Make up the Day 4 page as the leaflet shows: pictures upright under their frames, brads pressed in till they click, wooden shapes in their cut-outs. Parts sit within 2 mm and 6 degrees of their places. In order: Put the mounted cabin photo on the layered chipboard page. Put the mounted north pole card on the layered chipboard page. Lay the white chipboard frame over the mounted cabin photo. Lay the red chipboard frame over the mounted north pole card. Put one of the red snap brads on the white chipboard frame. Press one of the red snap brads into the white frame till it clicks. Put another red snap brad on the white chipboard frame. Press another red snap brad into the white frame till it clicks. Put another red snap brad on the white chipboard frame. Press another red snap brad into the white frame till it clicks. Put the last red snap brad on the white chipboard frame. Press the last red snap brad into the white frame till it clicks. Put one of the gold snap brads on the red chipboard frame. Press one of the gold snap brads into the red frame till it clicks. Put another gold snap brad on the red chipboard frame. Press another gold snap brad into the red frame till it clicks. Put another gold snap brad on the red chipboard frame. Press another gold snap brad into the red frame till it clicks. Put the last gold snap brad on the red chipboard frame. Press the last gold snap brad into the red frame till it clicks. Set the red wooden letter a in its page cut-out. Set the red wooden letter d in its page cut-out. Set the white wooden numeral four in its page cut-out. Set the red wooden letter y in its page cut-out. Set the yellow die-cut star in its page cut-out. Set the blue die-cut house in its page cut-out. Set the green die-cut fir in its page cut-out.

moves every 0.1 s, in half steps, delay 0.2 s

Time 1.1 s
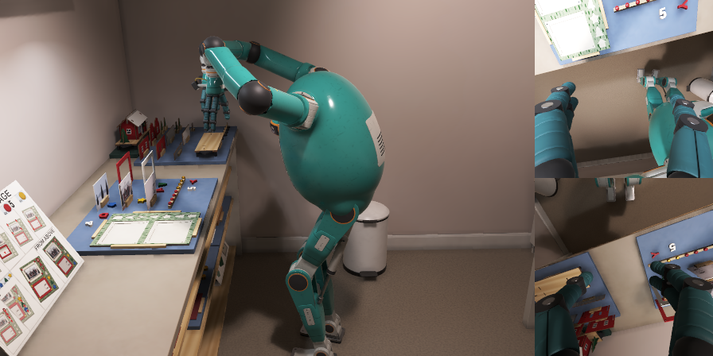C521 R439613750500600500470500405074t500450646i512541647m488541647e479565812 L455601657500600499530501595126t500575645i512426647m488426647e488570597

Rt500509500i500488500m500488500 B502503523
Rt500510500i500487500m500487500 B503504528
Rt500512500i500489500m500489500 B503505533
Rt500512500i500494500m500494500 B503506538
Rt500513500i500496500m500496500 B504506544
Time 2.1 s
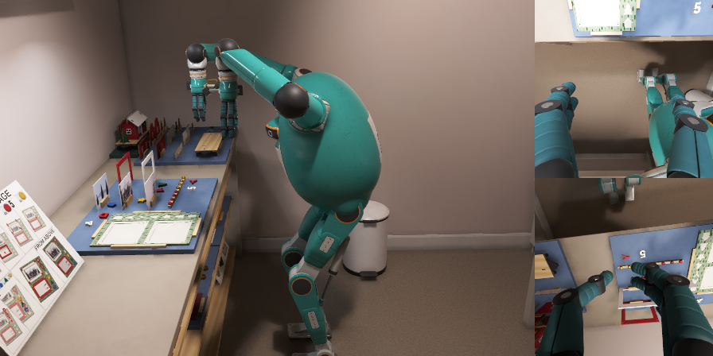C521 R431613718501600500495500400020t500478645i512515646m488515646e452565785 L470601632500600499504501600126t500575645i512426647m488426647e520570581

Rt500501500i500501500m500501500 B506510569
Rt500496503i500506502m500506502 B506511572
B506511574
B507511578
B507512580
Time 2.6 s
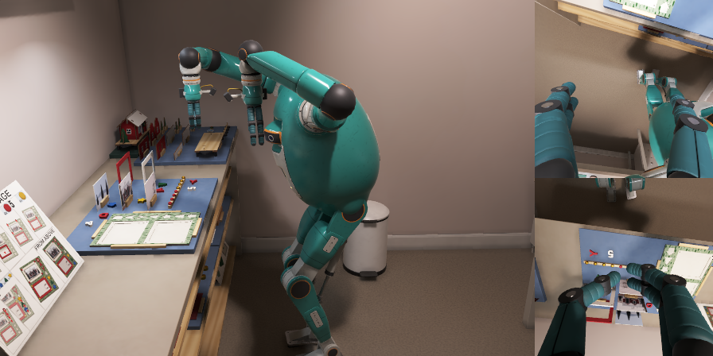C521 R431613688501600500518500402012t500485644i512514645m488514645e438565761 L488601613500600499482501598126t500575645i512426647m488426647e545570575

Rt500499500 B507513583
B507513583
B507513585
B507513586
B507513586
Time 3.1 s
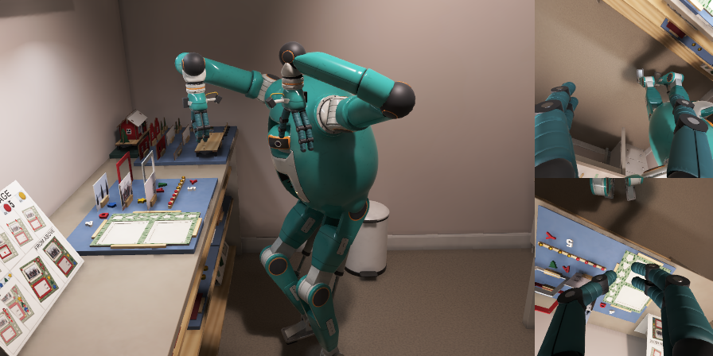C521 R441613650501600500546500411020t500481646i512518647m488518647e425565722 L518601595500600500453501588126t500575645i512426647m488426647e584570576

B507513587
B507513587
B507512587
B507512585
B507513585
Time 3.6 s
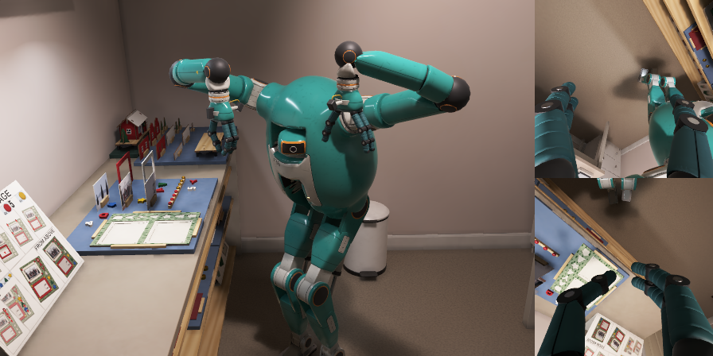C521 R464613614501600500572500431020t500481646i512518647m488518647e426565677 L554601587501600500427501569126t500575645i512426647m488426647e623570590

B507513582
B507512580
B506511578
B506511576
B506511572
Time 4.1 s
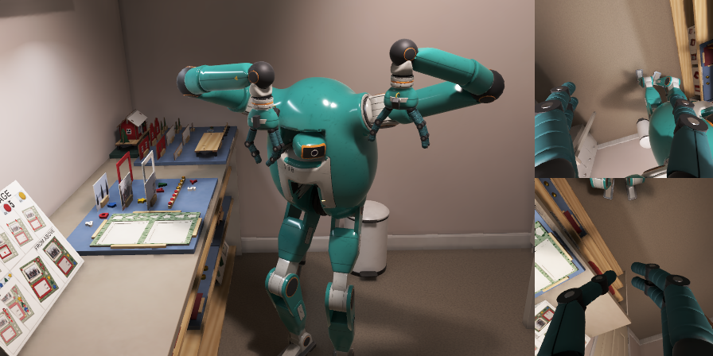C521 R496613588500600501590500457020t500481646i512518647m488518647e440565637 L590601591500600500410500543126t500575645i512426647m488426647e654570615

B506510570
B506510566
B506509562
B505509558
B504508554
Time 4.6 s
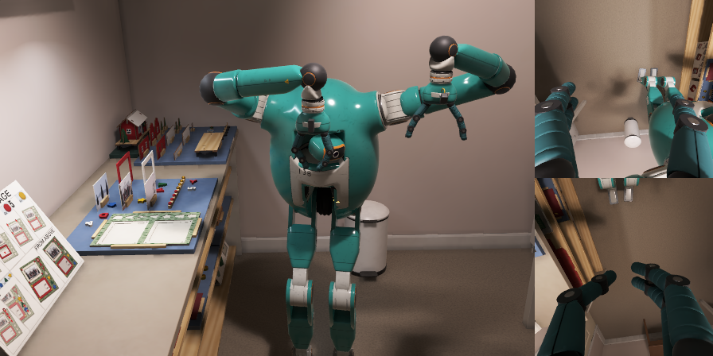C521 R528613575500600501598500483020t500481646i512518647m488518647e462565607 L619601603500600500401500517126t500575645i512426647m488426647e674570643

B504507549
B504506545
B504506539
B503505534
B503504529
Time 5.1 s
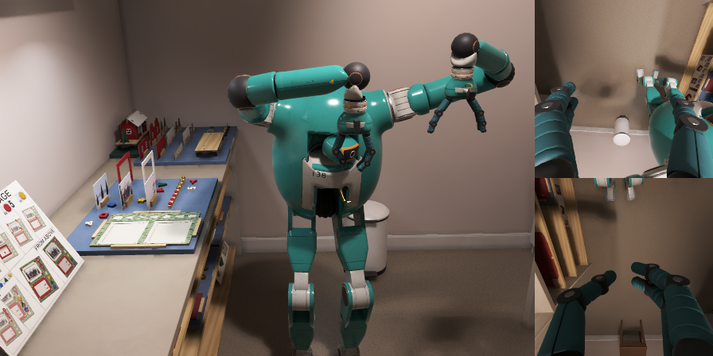C521 R554613571500600501600500502020t500481646i512518647m488518647e482565590 L637601616500600500400500497126t500575645i512426647m488426647e683570666

B502503523
B502503518
B501502513
B501501507
hold
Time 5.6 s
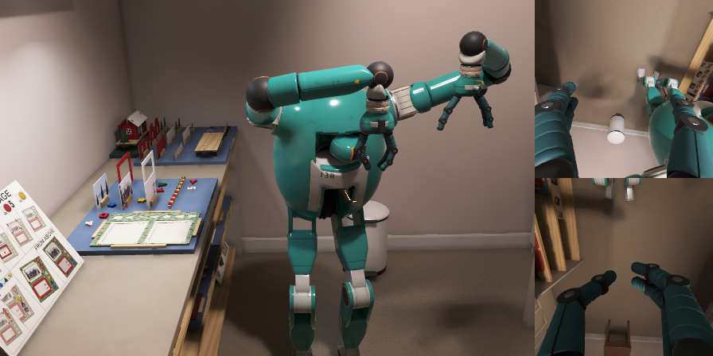C521 R567613571500600501599500512020t500481646i512518647m488518647e494565582 L645601624500600500401501487126t500575645i512426647m488426647e686570679

hold
hold
hold
R501504498498500499500
R501508493
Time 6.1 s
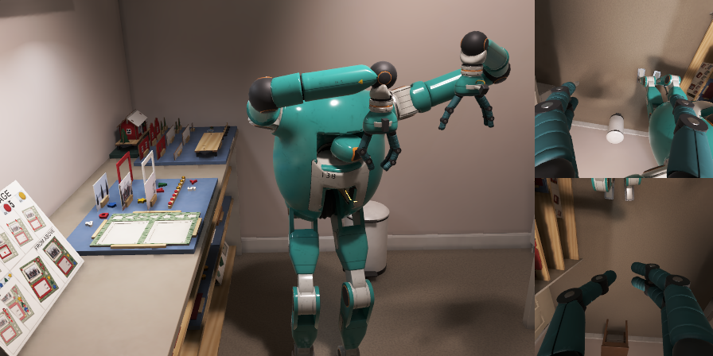C521 R568613571500600501599500513020t500481646i512518647m488518647e495565581 L646601625501600500401501486126t500575645i512426647m488426647e687570680

R502514488497500497500
R503518487494498498500e497516495
R504522483491498495500e494522492
R505526481492498494500e492526491
R505530475491498492500e489528491
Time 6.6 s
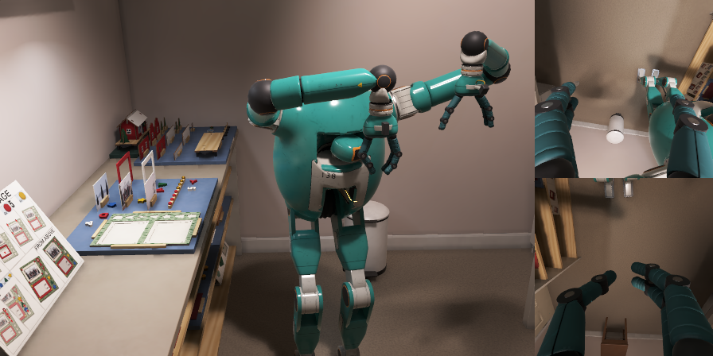C521 R569616569502600497599498514020t500481646i512518647m488518647e494569580 L646601625501600500401501486126t500575645i512426647m488426647e687570680

R506532474488496493500e489530491
R507534472486496491500e489534491
R508540471485496490500e485542490
R510538469485496487500e484542492
R510542469483494486500e481548492
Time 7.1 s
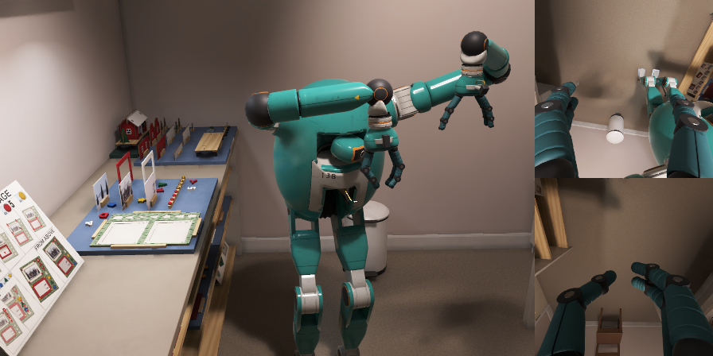C521 R571624562508599488598494517020t500481646i512518647m488518647e492575578 L646601625501600500401501486126t500575645i512426647m488426647e687570680

R509542466480494486500e479552494
R511540468479494485500e478554495
R513538469478492482500e476556498
R511536470477490481500e473562498
R511532470474492481500e472562503
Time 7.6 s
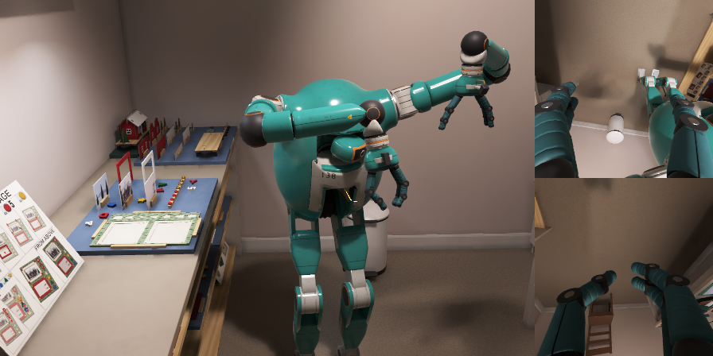C521 R574634553521594473596485524020t500481646i512518647m488518647e488588576 L646601625500600500401501486126t500575645i512426647m488426647e687570680

R510532475472492480500e472568506
R512520479472490477500e468566510
R510522482472490477500e466572513
R510510485468490476500e465570518
R506502489466490475500e463572524
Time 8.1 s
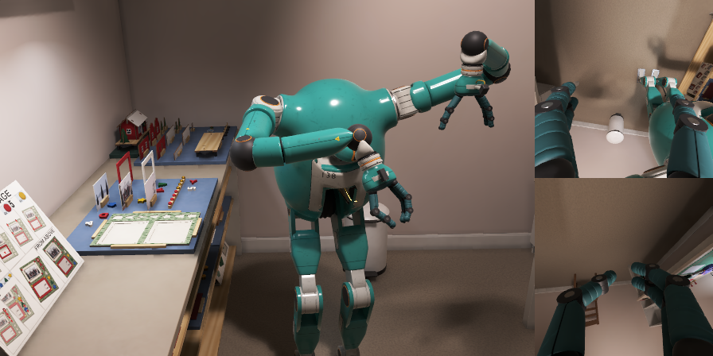C521 R577643546540580455590476537020t500481646i512518647m488518647e480606577 L646601625500600500401501486126t500575645i512426647m488426647e687570680

R502492494466490472500e460574530
R495482496464490468500e457578537
R490468497462492464500e453580544
R479454494463494460500e451578553
R466442491465496458500e451574560
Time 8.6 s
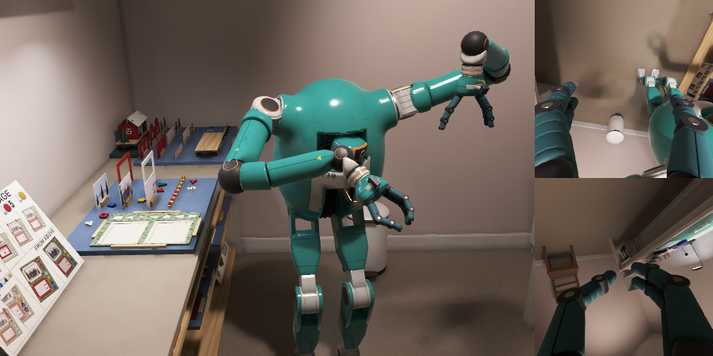C521 R579641543561550439579469553020t500481646i512518647m488518647e470625584 L646601625500600500401501486126t500575645i512426647m488426647e687570680

R449436489465496458500e448570566
R432434485465498458500e448566573
R413434486465498461500e448560579
R400438490464498468500
R390450498462500474500
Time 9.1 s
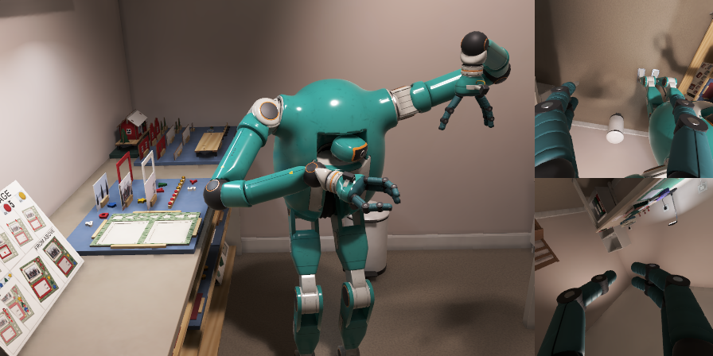C521 R568625540574503433563462568020t500481646i512518647m488518647e456643600 L646601625500600500401500486126t500575645i512426647m488426647e687570680

R384460509461498481500
R384474524462498490500
R386488536462496500500
R391504548462496508500e459516598
R398518556466494516500e463512599
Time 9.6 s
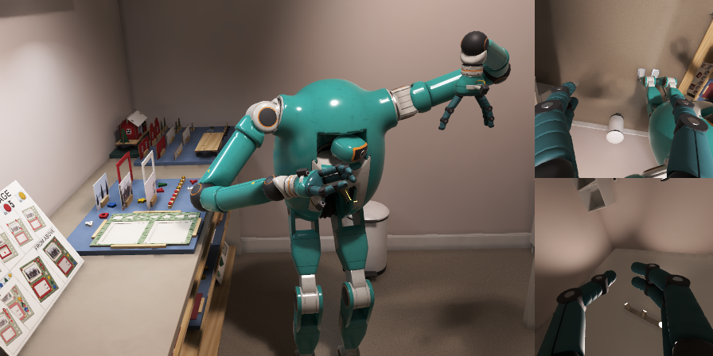C521 R540611542573467440555476580020t500481646i512518647m488518647e443653623 L646601625500600500401500486126t500575645i512426647m488426647e687570680

R404534564471492526500e466504599
R406548565479492532500e467494597
R402562562488492537500e470486597
R395572559498492540500e471478592
R382580556510496539500e472468591
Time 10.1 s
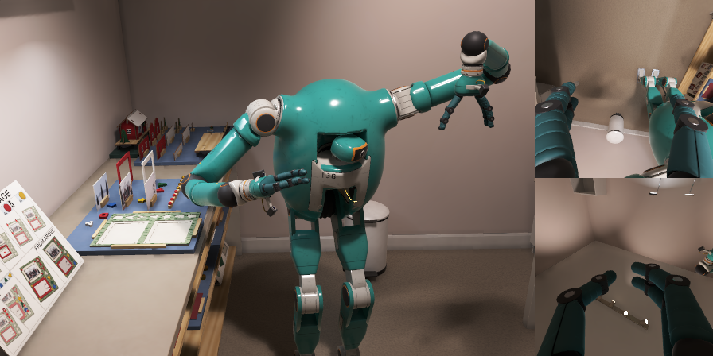C521 R510619561584470456549513586020t500481646i512518647m488518647e430653655 L646601625500600500401500486126t500575645i512426647m488426647e687570680

R369582550521502538500e475462588
R356578550529506534500e478456583
R345572554537510530500e481452577
R337562560542516527500e483448574
R333548568544522525500e487444570
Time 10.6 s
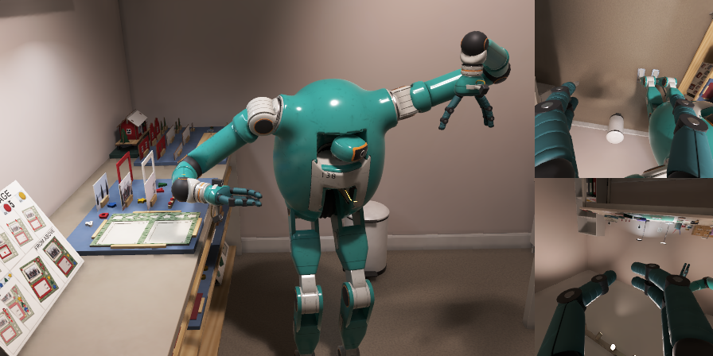C521 R476641576589508455544515589020t500481646i512518647m488518647e424642679 L646601625500600500401500486126t500575645i512426647m488426647e687570680

R334534576541524526500e489442561
R343522581539524525500e493442556
R352514586540526527500e497444554
R361504591538528529500e498444547
R366500597538530529500e502446545
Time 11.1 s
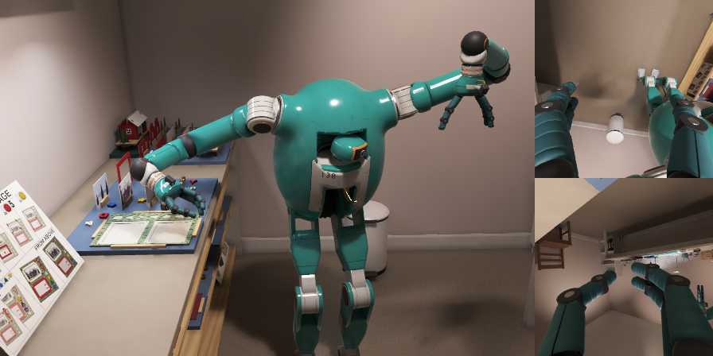C521 R437652594574543449558496581020t500481646i512518647m488518647e422630693 L646601625500600500401501486126t500575645i512426647m488426647e687570680

R370496605540532530500e506450543
R375494612540534530500e507452539
R382492618541536529500e510452539
R394490620541536526500e511454534
R408488619539536522500e513460531
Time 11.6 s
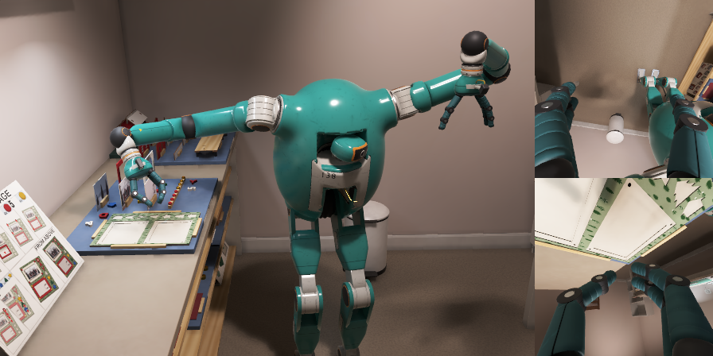C521 R401653622544578455580489559020t500481646i512518647m488518647e423616705 L646601625500600500401501486126t500575645i512426647m488426647e687570680

R421486616536536519500e514462530
R434484609533536517500e514464527
R446482603531534515500e514468524
R455482595527530514500e513474521
R464482582522526511500e512474517
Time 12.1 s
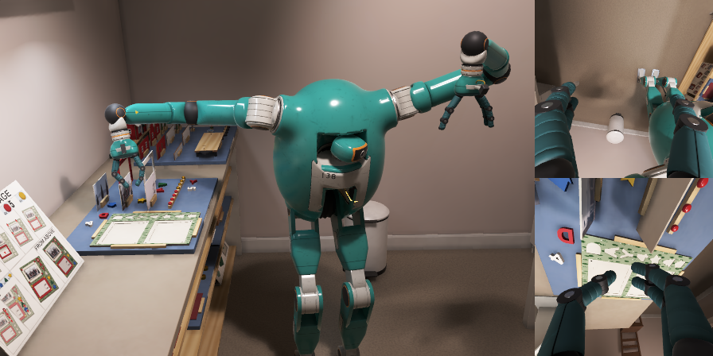C521 R377650654515596477596491526020t500481646i512518647m488518647e426605714 L646601625501600500401501486126t500575645i512426647m488426647e687571680

R471480570521522509500e509476515
R479482558516518508500e508482512
R485486547512514507500e507486511
R491490534509510505500e505490507
R495494519506506502500
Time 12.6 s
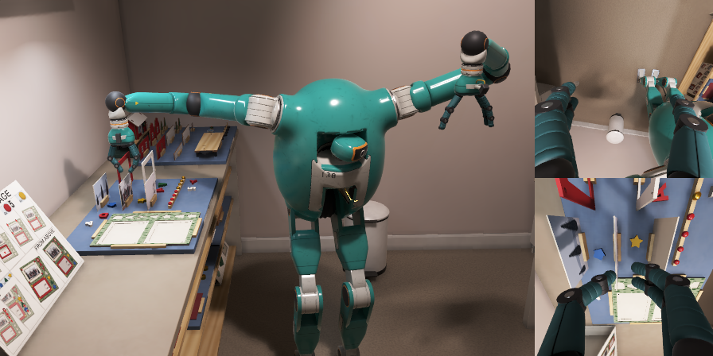C521 R368644676502600495600498502020t500481646i512518647m488518647e429599718 L646601625501600500401501486126t500575645i512426647m488426647e687570680

hold
hold
hold
R500500500
R500502500t500504500i500496500m500496500
R497522500t500506500i500495500m500495500
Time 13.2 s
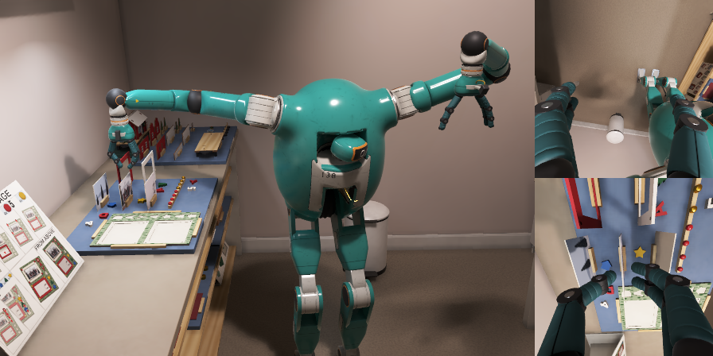C521 R367643681500600500600500497020t500481646i512518647m488518647e430597719 L646601625501600500401501486126t500575645i512426647m488426647e687570680

R496548502500498500500i500494500m500494500
R495560503t500506500i500494500m500494500
R496556502t500506500i500494500m500494500
R498534499t500506500i500494500m500494500
R500514500t500506500i500494500m500494500
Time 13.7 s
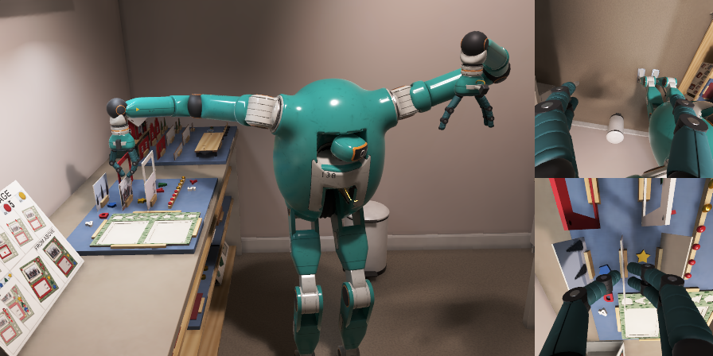C521 R366653681500600500600500498007t500488646i512512647m488512647e430601719 L646601625501600500401501486126t500575645i512426647m488426647e687570680

Rt500502499i500498499m500498499
Rt500506497i500496498m500496498
Rt500510494i500492496m500492496
R500500500t500513493i500490495m500490495
Rt500512494
hold
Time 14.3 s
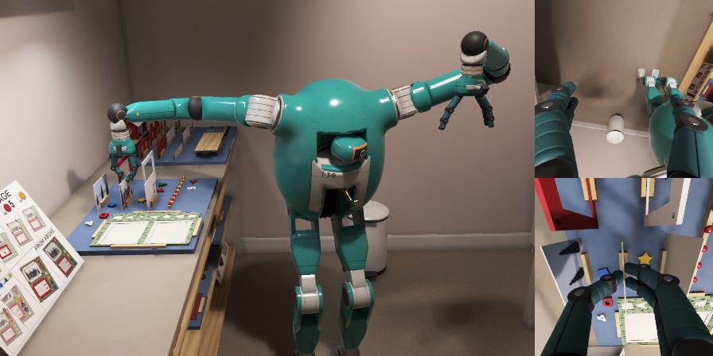C521 R366656681500600500600500498000t500493645i512507647m488507646e430603719 L646601625501600500401501486126t500575645i512426647m488426647e687570680

Rm500491496
R500498500
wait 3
R498476499
R499454492
R501456464e484484482
R500472430
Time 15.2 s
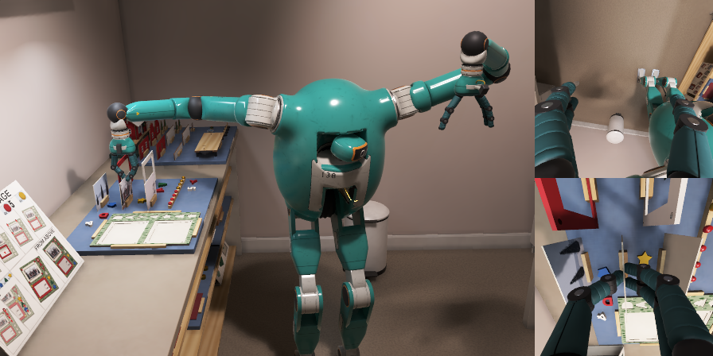C521 R366654681500600500600500498000t500493645i512507646m488507646e430602719 L646601625501600500401501486126t500575645i512426647m488426647e687570680

R498486408498500499500
R498494398
R500498396
R501500398
R510502400500500497500
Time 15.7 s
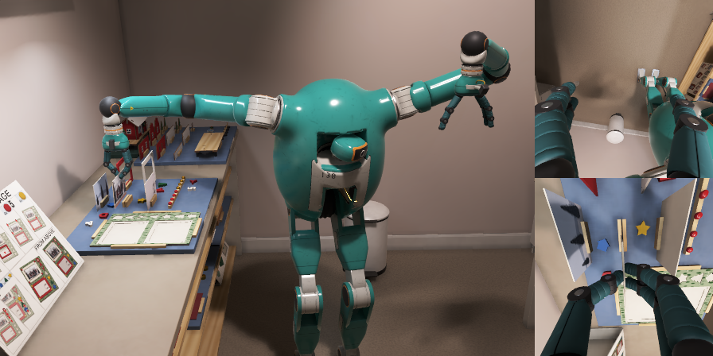C521 R365647663500600500600500498000t500493645i512507646m488507646e423599709 L646601625501600500401501486126t500575645i512426647m488426647e687570680

R523504402499500492500e472506436
R541508412500500482500
R557512420497500475500
R564514428499500473500
R563514433499498473500
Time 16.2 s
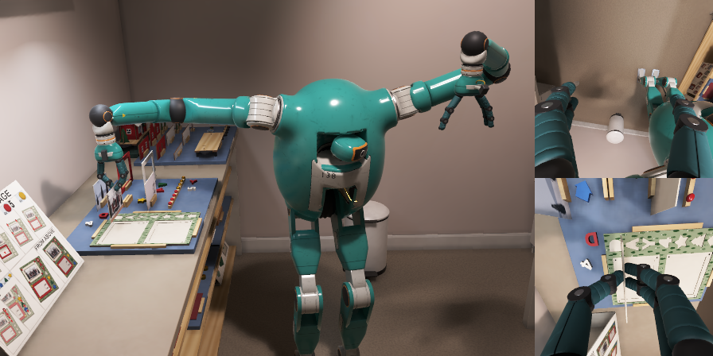C521 R372648634510600500599490498000t500493645i512507646m488507646e414600690 L646601625501600500401501486126t500575645i512426647m488426647e687570680

R549510447498500480500e491502464
R534508465499500486500e497486482
R517504483
hold
hold
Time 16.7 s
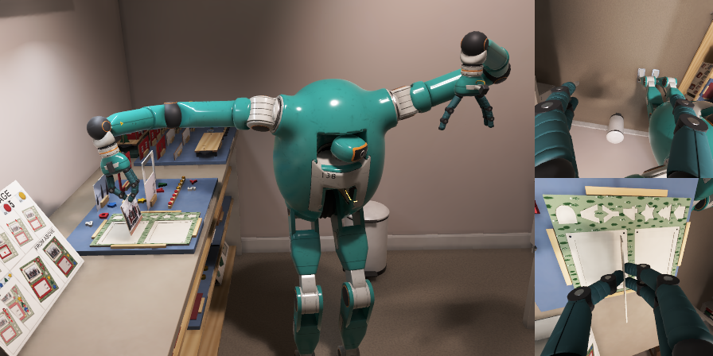C521 R384651621527596499596473498000t500493645i512507646m488507646e412600682 L646601625501600501401501486126t500575645i512426647m488426647e687570680

hold
R497512500
R497524500
R497524500
R497518500
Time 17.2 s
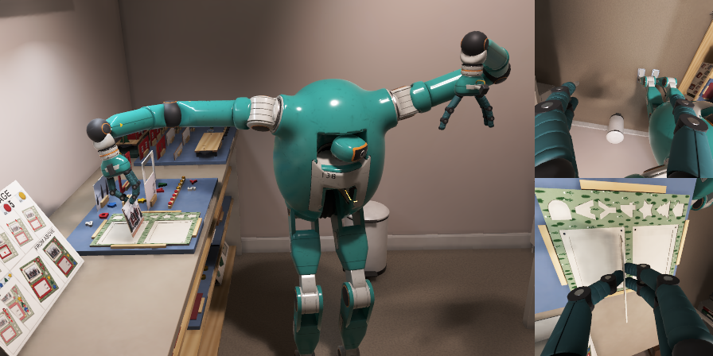C521 R385653620528596499596472499000t500493645i512507646m488507646e412600682 L646601625501600500401501486126t500575645i512426647m488426647e687570680

hold
hold
R500500500
hold
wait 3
R500500503
